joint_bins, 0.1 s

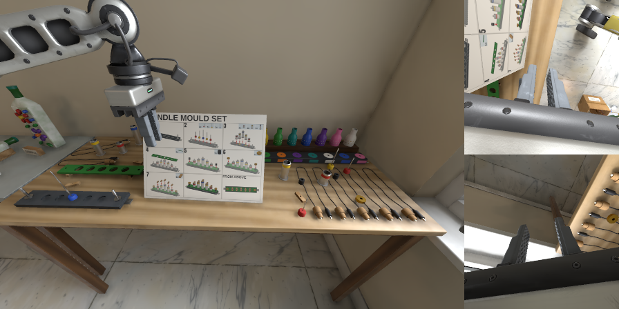R joints 122 72 -117 106 -80 91 -105, 401 -362 961, 0 0 -100, 68 73 0, 40. L joints 130 64 -108 108 -68 102 -33, 380 300 1061, 0 0 -100, -98 -22 0, 18. Torso joints 356. Base. Camera 123 27 1246, 78 25 -58, 30 -95 0

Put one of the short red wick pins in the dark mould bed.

128 129 128 128 128 128 128 93 128 128 128 128 128 128 128 41 128 135 128 120
